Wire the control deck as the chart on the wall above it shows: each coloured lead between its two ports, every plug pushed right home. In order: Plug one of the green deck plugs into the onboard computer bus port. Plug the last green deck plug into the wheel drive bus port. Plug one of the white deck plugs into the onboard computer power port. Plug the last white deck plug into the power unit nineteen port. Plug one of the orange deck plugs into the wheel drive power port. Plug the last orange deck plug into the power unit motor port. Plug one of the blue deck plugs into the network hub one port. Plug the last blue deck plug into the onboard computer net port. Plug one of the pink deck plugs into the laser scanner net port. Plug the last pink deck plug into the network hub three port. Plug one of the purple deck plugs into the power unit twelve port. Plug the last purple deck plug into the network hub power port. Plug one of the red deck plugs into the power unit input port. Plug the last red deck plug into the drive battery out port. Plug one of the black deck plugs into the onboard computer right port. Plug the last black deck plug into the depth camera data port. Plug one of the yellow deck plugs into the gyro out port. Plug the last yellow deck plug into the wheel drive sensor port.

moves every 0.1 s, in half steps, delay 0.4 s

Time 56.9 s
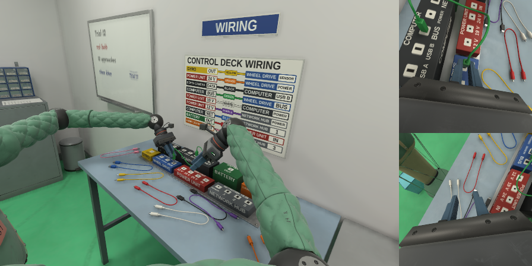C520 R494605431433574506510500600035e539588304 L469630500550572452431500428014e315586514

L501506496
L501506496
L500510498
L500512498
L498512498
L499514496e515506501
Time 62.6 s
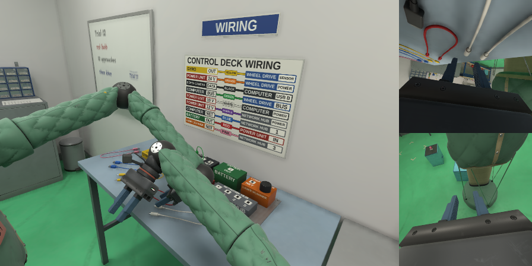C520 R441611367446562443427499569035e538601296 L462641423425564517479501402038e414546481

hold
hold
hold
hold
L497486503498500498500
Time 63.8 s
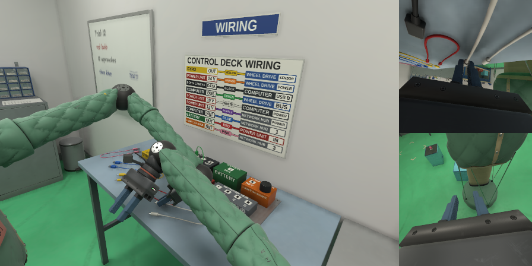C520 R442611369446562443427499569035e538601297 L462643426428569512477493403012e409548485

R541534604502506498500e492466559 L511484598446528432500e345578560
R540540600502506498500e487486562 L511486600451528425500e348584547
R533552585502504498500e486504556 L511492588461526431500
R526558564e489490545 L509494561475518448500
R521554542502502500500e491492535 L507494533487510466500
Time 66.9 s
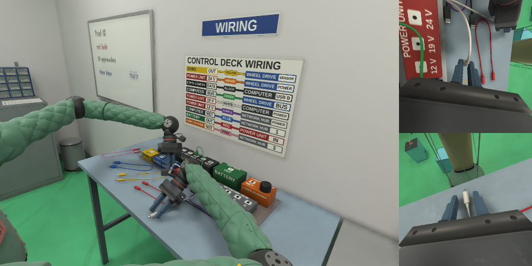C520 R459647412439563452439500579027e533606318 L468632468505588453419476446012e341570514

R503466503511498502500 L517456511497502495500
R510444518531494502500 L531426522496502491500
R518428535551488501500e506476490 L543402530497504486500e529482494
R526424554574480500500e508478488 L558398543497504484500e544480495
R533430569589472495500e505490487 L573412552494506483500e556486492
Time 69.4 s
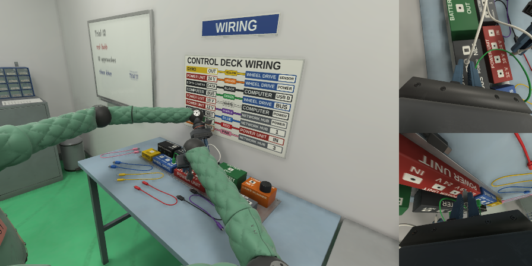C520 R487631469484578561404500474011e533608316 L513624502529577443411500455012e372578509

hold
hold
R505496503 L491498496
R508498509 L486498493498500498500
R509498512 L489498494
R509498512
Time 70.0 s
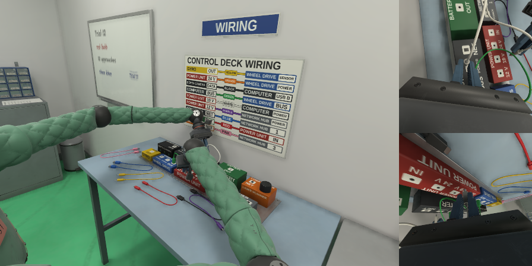C520 R487631469484578561403500474011e533608317 L512624502529577443411500455012e371579509

R509498512
R508498510
R508498510502500500500
R509498512
R509498512
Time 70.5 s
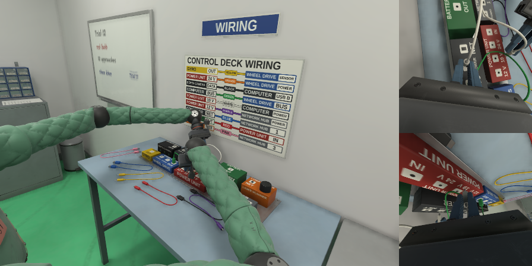C520 R489632472484578561404500474011e533608319 L511625502529576442411500455012e369579509

R509498512 L497498497
R511498512 L491498496
R508498510 L486500493498500500500
R505500505 L489502494
R502504500 L495506495
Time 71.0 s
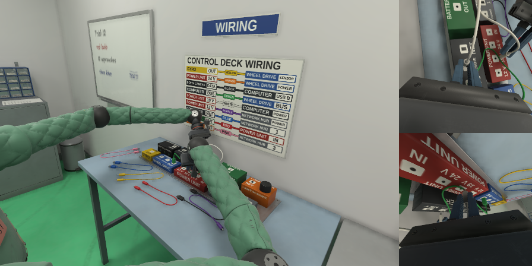C520 R491632476484578561404500474011e532609321 L511624502529576442411500455012e369579509

R502512498 L500510498
R500516498 L500516498
R500518498 L500520498
R500520498 L500524498
R500518498 L500520498
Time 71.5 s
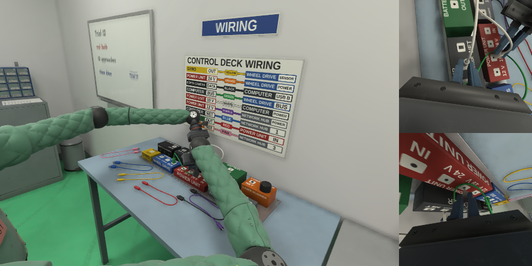C520 R493633478484577561404500474011e531609323 L509626501529576441411499455012e367580510

hold
R500502498 L500506498500502500500e517508494
R500496498 L500498498e515500495
R500494498e498496511 L500494498
Re498498509
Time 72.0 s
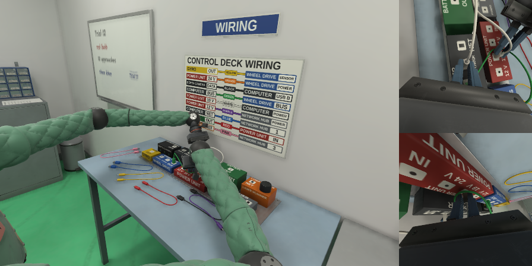C520 R493636478484577562404501474011e531611322 L509628501529576442411500455012e368582510

hold
hold
R500498498 L498498498
R500502498500500500514 L500502498500500498514
R500500498 L500500498
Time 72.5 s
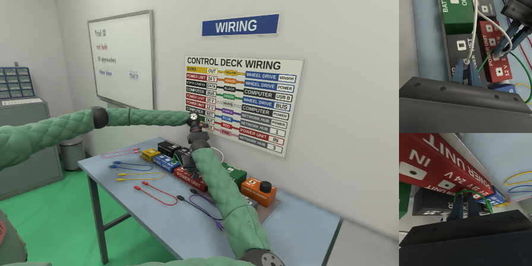C520 R493636478483578561404500473011e531610323 L509629501528576442411499455012e368581510

R500498498 L498498498
R499480496 L497486503
R500462492 L495470505
R509440484501498496500 L493448508502502500500
R519426475502494489500 L493432504508502498500
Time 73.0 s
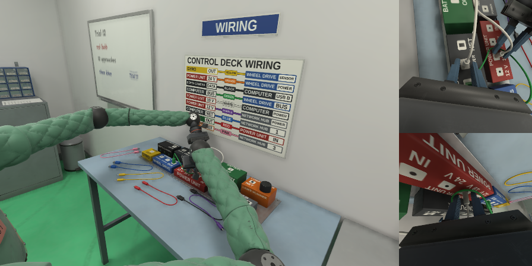C520 R493636478483578561404500474025e531610323 L509629501529576442411500455026e367581510

R542416458503488477500e519446473 L497416488516502499500e516456497
R559418442501480467510e522436458 L505412468525502501510e523440491
R579418430501476457500e523434446 L515420446533504501500e530436487
R590420423498472451500e520436440 L521438426539506502500e539440483
R593432421495470450500e517444437 L528470410539506502500e549448479
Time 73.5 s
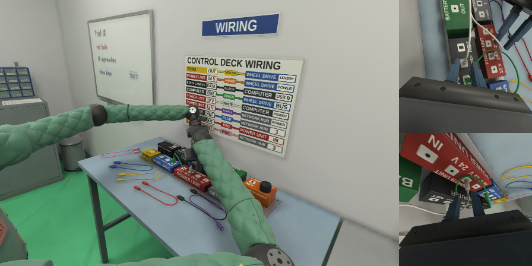C520 R496624474486578561405506471025e533605321 L507618503529578444410502456026e366577510

R600442421493470450500e514450432 L534492401542506503500e560448473
R603464418492472453500e511464426 L535514394542508505500e571458468
R605478418492474455500e507476427 L534516392540508506500e580460462
R609486415490474455500e504482423 L534518390540508506500e590456454
R612488412486474456500e502484426 L534516390540508506500e597456446
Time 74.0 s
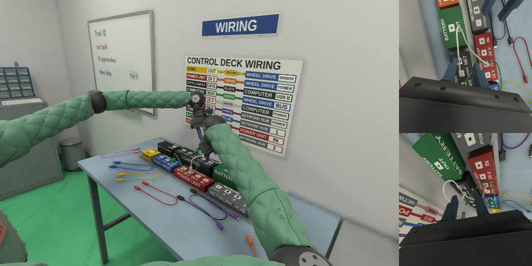C520 R517605456504581559424541449035e539587304 L513604486527591469409514462036e370560508

R609488415484474456500e500484433 L534516392539508508500e605458436
R611488415482474457500e498486433 L534518390539508510500e615462424
R607490418483474459500e495490440 L532518393539506510500e615466416
R607488418481474457500e494490442 L532518391539506512500e619470405
R607486418479474458500e493490446 L532516391539508512500e622474394
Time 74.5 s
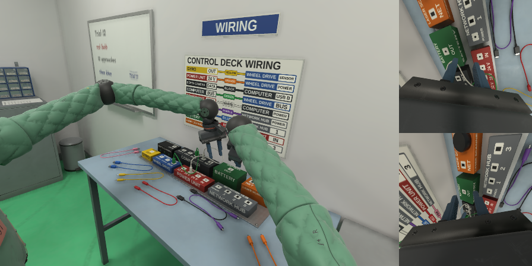C520 R546600434523581554460559430035e540578282 L522609458521598503405521475036e387546498

R605488416477476458500e493492450 L532516391540508514500e620482384
R603488418475476460500e492494455 L531516395538506514500e615490377
R607488418473476459500e491494457 L532518391538506514500e618498362
R606490420471476461500e492496463 L531520397536506515500e606510365
R602490421472478463500e493498467 L528524404532504514500e597524369
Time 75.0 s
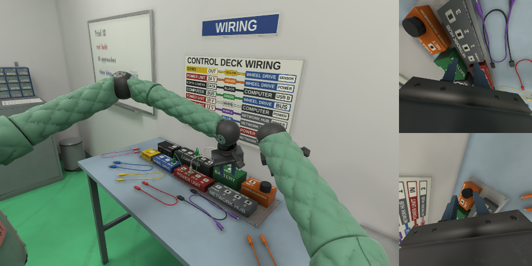C520 R575598412541578548500553415035e539574263 L531615430512593536402517488036e415534475

R598492424472482467500e492500471 L525532417525504511500e583536384
R589500430476486473500e495504477 L520538430518502508500e567544404
R579504438481488479500e496508480 L516544441513502505500e556550418
R572508444486490485500e497512484 L513548446511502504500e551556426
R566510445489492486500e497512486 L513548448509502504500e546556429
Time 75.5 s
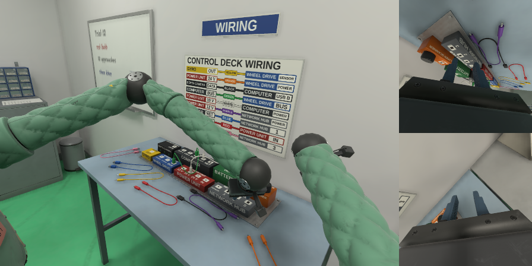C520 R603596390557572540533525409035e535571249 L539621403503578563400506497036e440531443

R557510451489494488500 L512542452509500504500
R543508464492496491500 L508532463507500503500
R527504476495498495500 L503520475
R512498489497500497500 L500508490
L498500498500500500500
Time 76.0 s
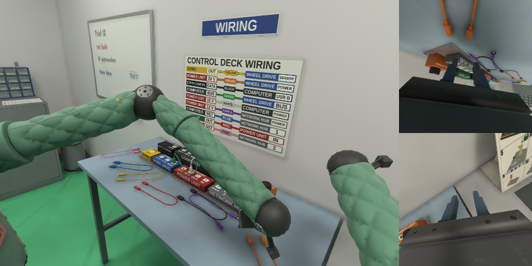C520 R623599374564568536544505410035e533571241 L544633388500570571400501499036e453540423

hold
hold
hold
hold
R496496501 L497496503
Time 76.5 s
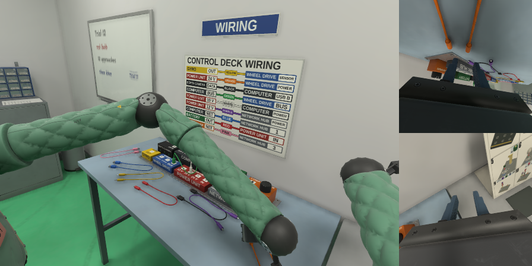C520 R629601370566567534545500411035e533572240 L545637384499569573400500498036e456545416

R495496503 L495496505
hold
hold
hold
L496504501
L496514501498500500500
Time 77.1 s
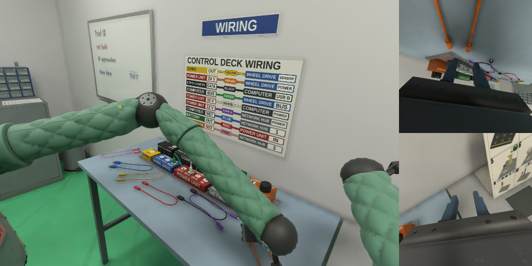C520 R629601370566567534545500411035e533572240 L545637384499569573400500498036e456545417

L498524502
L498530502498500500500
L498530500
L496528501498500498500e510532490
L498518500
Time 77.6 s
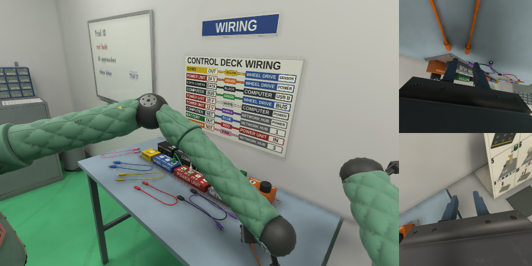C520 R629601370566567534545500411035e533572240 L545640384499569572400500498036e456546417

L498508500498500500464
R496494501 L498502498500500500500
hold
L496498501
hold
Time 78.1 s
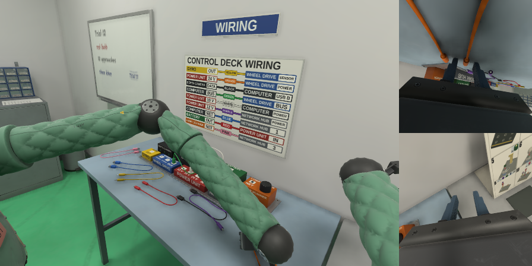C520 R629601370566567534545500411035e533572240 L545647384499570571400500498036e457550417

hold
R494496501500498500500 L496494501
R478502505500494500500 L494484499500498498500
R455508508498490500500 L487470497500494492500
R421516515498484500500 L463456492499482476500
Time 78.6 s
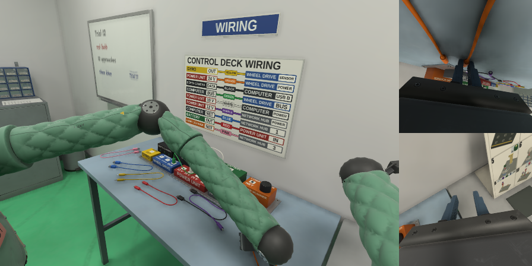C520 R629601370566567534545500411035e533572240 L545648384499570571400500498012e457551417

R396522522498478502500 L440448486497468460500e483466526
R381528526498472502500 L416452481496456444500e477458534
R379528526498472502500 L403462478496446435500e477464534
R379532526498472502500 L396474475494442432500e477474536
R381534526500472502500 L396482475491442430500
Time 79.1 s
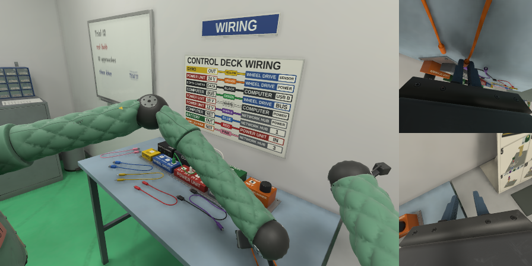C520 R617604373563567539553500415035e532573237 L541641383501570571401512490012e456547419

R377538527500470502500 L396488473489440429500
R380536524500472500500e495514487 L400492474487442431500
R392544523500476500500e499514494 L415496477488450443500
R408556520502480500500e500518498 L435498483491462459500
R430562515502484500500 L463500492495478477500
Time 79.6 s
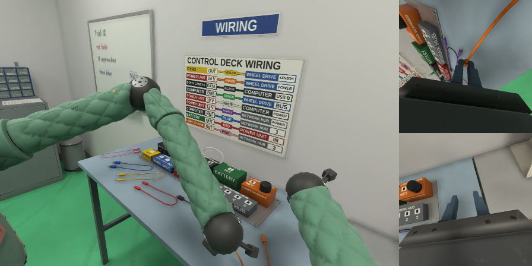C520 R586613379551568553572500431035e529576229 L516634378511571569440560448012e448534430

R445564512500490500500 L485498497
R459554509500494500500 L496496499500498498500
R471540506
R480520502500498500500
R490504502500498500500
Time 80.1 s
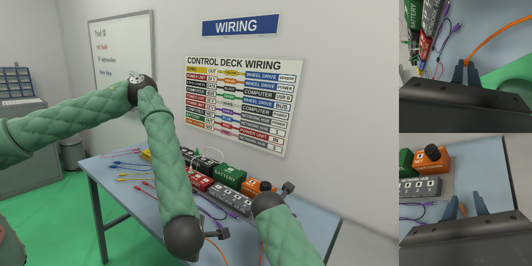C520 R563627384541568561583500445035e527580226 L500633373516572568486570430012e444533436

hold
hold
R498498500
R498506500500494500500
R496516501502486500500
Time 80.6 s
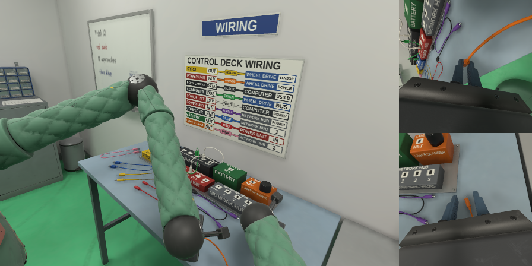C520 R558634385539568562585500447035e527584226 L500633373515572568486570430012e444533436

R496530501502480500500
R494540501502478500500
R494540501502482500500
R496536501502488500500
R496524501
R496514501500500500464
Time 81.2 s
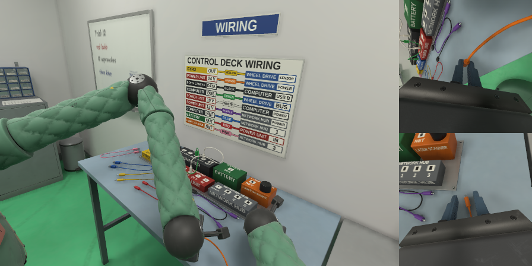C520 R558639386534567566589500454035e527584225 L500633373515572568486570430012e444533436

hold
hold
R498496498
hold
R498498500
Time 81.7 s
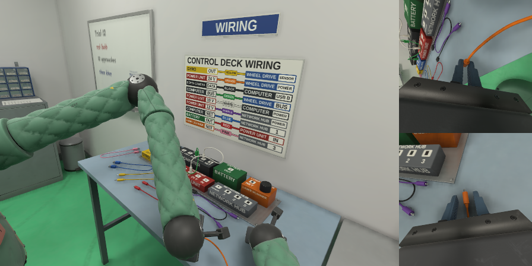C520 R558647386527567569593501463035e527587225 L500633373515572568486570430012e444533436

R496494501 L497498503
R497482503 L490494519499498494500
R493464508501502506500 L482490541496494489500e479494535
R486436519502510518500 L471484574491488479500e457486565
R477412534505518534500 L462478600490484472500
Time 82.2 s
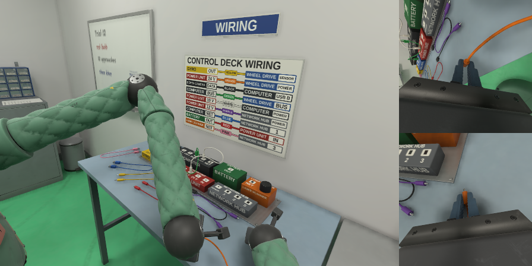C520 R558647386528567569593501462011e527587225 L500633373515572568486570430012e444533436

R465398548506524548500 L456476618489482468500
R459390558506530558500e525468558 L454478627487482466500
R459386564506536564500 L452482629487482468500
R455392567502538567500 L452482627488482472500e388504608
R448410573500540567500e527472586 L452488627488484474500e381508601
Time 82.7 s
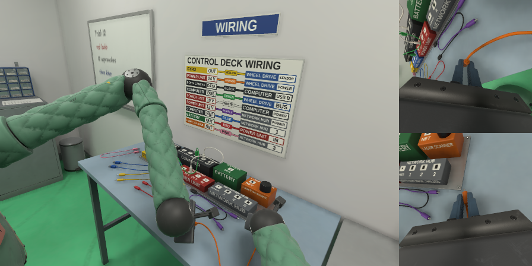C520 R556636389524568569589513456011e528584227 L495631387520573566501567426012e435529450

R444432582498540566500e526474595 L453492625489488478500e377516596
R436460594494540567500e526484611 L454494627490488480500e373524593
R426484604490542568500e524496622 L454496629490488480500e365532586
R424492611488544566500e520498631 L452496629489488478500e357536578
R422494611483544565500e514500632 L452494629489486478500e354542570
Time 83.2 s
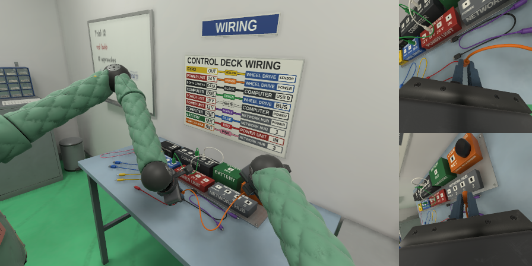C520 R545610406505574567550556434011e534575243 L484627420530573561529554421012e406527480

R421494609481544565500e508500633 L452494627490488480500e355542558
R419494607477544564500e502502635 L452494627488488480500e353546548
R421494607475544563500e495500636 L454494627488488480500e351550540
R422496605472542559500e488502636 L454494627488488480500e359552528
R430512595473538553500e485512622 L454494629488488480500e361554520
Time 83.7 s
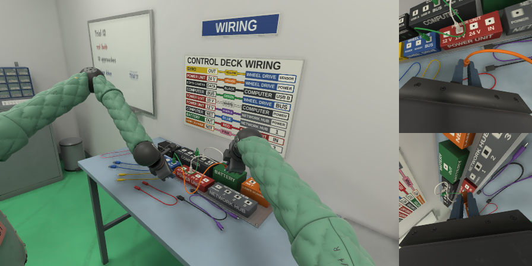C520 R527605433484577562485560422011e540571273 L472626454538573557547538420012e368534501

R441532578477532544500e483524604 L454492627488488480500e373550509
R462562551484522530500e488542570 L456494626486488481500e382552503
R481582525491512516500e493552542 L459498615486488483500e402548499
R493592508496508509500e495558526 L465510595489490486500e428540497
R497586503499504504500e496556519 L474520571494492489500e459534499
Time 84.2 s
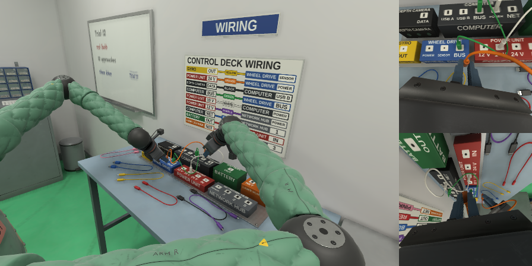C520 R508605461464576554432519429011e538569305 L461626487544572553560519423012e329546511

R498562500e498542519 L485522542496496493500e486526501
R498536498500500500500 L493520516e503516503
R497514497 L496512501e511506504
hold
hold
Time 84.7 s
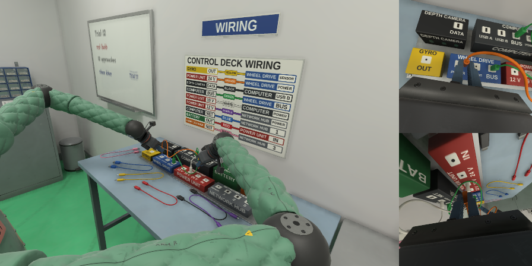C520 R502626469458575552422500437011e537580314 L451628516550572549569502428012e303557510

hold
hold
hold
R501496496 L502496498
R503496495 L503494495
